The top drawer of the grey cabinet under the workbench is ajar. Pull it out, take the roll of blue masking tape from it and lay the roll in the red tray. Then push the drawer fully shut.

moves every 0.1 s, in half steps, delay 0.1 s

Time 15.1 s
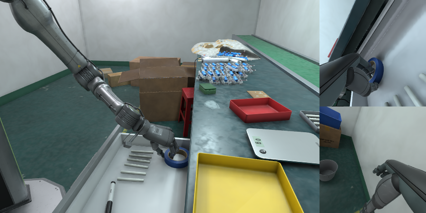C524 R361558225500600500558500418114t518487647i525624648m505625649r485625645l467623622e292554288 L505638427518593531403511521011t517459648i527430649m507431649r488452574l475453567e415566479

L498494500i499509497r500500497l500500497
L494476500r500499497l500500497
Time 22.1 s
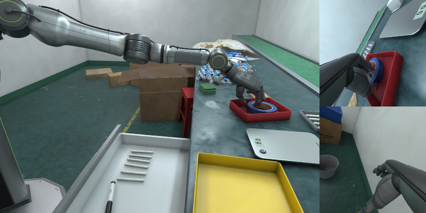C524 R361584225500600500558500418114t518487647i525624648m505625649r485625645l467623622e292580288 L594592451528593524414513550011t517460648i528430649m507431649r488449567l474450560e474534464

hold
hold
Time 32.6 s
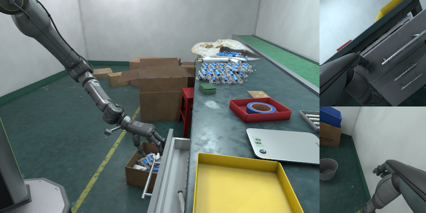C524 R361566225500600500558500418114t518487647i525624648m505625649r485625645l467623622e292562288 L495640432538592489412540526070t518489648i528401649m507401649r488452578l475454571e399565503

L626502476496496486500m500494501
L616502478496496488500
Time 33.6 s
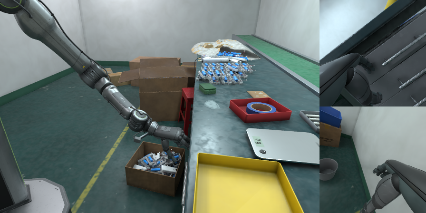C524 R361566225500600500558500418114t518487647i525624648m505625649r485625645l467623622e292562288 L522640427546588487415548523069t518489648i528401649m508402649r488452578l475454571e417567490

Lm499497500
hold
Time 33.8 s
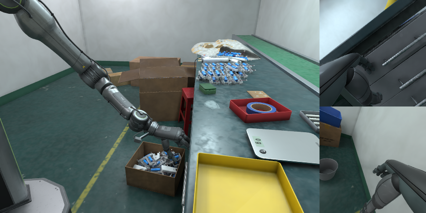C524 R361566225500600500558500418114t518487647i525624648m505625649r485625645l467623622e292562288 L523640427546588488415548523069t518489648i528401649m508404649r488452578l475454571e417567489

Lm499495501
L492498502500500504500m499494501
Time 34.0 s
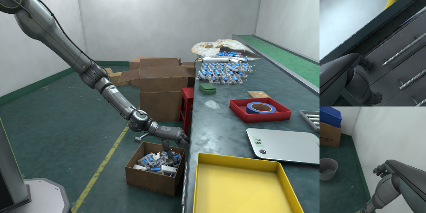C524 R361566225500600500558500418114t518487647i525624648m505625649r485625645l467623622e292562288 L523640427547588488416548523069t518489648i528401649m508404649r488452578l475454571e417567489

L478492506
L454482511502502508500m500494501
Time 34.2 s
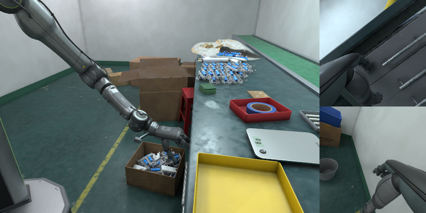C524 R361566225500600500558500418114t518487647i525624648m505625649r485625645l467623622e292562288 L522640427546588487415548523069t518489648i528401649m507402649r488452578l475454571e417567489

L428470517502506508500m500496500
L408460522502508510500m501501500
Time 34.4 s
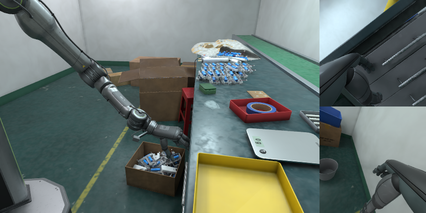C524 R362566225500600500558500418114t518487647i525624648m505625649r485625645l467623622e292562288 L519639428545589488415546524072t518489648i528401649m507398650r488452578l475454571e416566491

L398456522502508510500m500503499
L396456522502508510500
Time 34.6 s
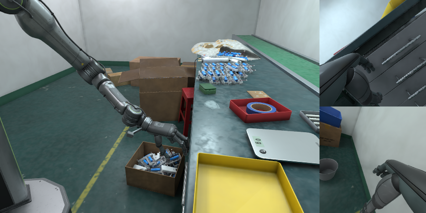C524 R361566225500600500558500418114t518487647i525624648m505625649r485625645l467623622e292562288 L512636429542590487414544526071t518489648i528401649m507398650r488452578l475454571e413564497

L396458522504510510500
L408462520502508508500
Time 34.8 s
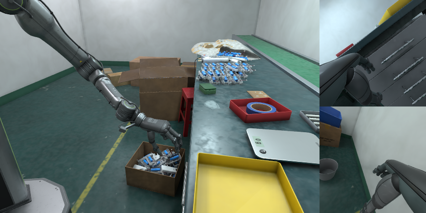C524 R361566225500600500558500418114t518487647i525624648m505625649r485625645l467623622e292562288 L503632431539591487413541528070t518489648i528401649m507400649r488452578l475454571e407560505

L424468515502508508500
L448476511
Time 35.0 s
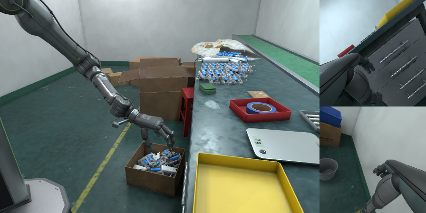C524 R361566225500600500558500418114t518487647i525624648m505625649r485625645l467623622e292562288 L497630433538592487413540530070t518489648i528401649m507400649r488452578l475454571e405558508

R498498500 L470486507
hold
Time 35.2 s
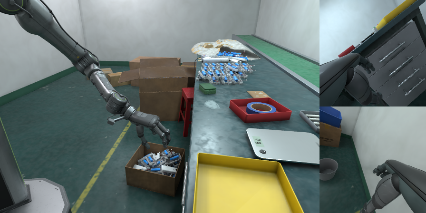C524 R361566225500600500558500418114t518487647i525624648m505625649r485625645l467623622e292562288 L493628433536592487413538531070t518489648i528401649m507400649r488452578l475454571e403556511

hold
hold
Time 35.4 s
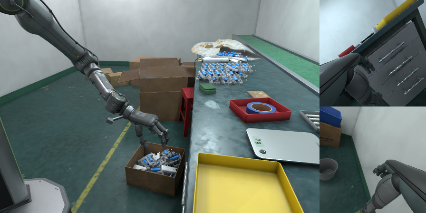C524 R361566225500600500558500418114t518487647i525624648m505625649r485625645l467623622e292562288 L492628434535593487413538532070t518489648i528401649m507400649r488452578l475454571e402555512

hold
hold
hold
L496496500
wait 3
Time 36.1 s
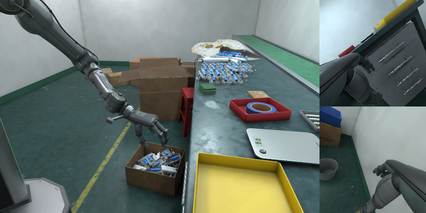C524 R361566225500600500558500418114t518487647i525624648m505625649r485625645l467623622e292562288 L492628434535593487413538532070t518489648i528401649m507400649r488452578l475454571e402555512

hold
hold
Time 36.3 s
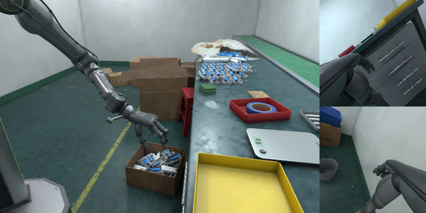C524 R361566225500600500558500418114t518487647i525624648m505625649r485625645l467623622e292562288 L492628434535593487413538532070t518489648i528401649m507400649r488452578l475454571e402555512

hold
hold
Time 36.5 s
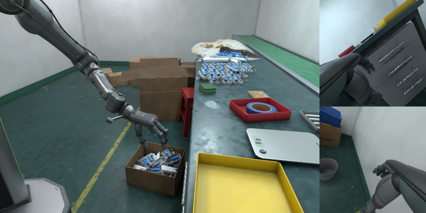C524 R361566225500600500558500418114t518487647i525624648m505625649r485625645l467623622e292562288 L492628434535593487413538532070t518489648i528401649m507400649r488452578l475454571e402555512

hold
hold
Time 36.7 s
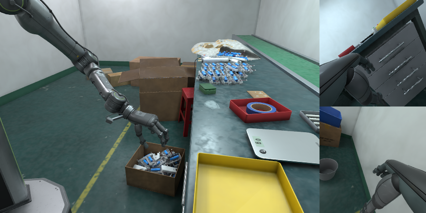C524 R361566225500600500558500418114t518487647i525624648m505625649r485625645l467623622e292562288 L492628434535593487413538532070t518489648i528401649m507400649r488452578l475454571e402555512

done
